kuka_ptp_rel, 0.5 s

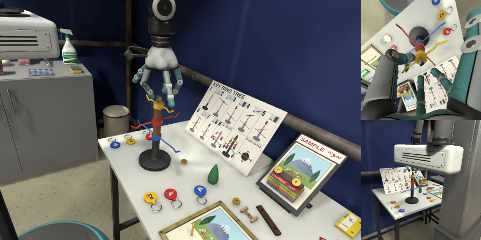R joints 21 25 130 4 21 -22, 439 -141 1045, 7 0 -100, 100 -5 7, 50, tips 0 -33 146, 112 -36 130, 19 26 147, -20 27 147, -112 -36 130. Torso joints 879. Base. Camera 35 -673 1291, 62 64 -45, 76 -64 11

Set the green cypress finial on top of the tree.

PTP_REL {A1 7.41, A2 12.39, A3 -19.19, A4 -2.23, A5 10.79, A6 -1.13}
GRIP(50.7)
SET_little({little_x -0.9, little_y -0.2, little_z -1.0})
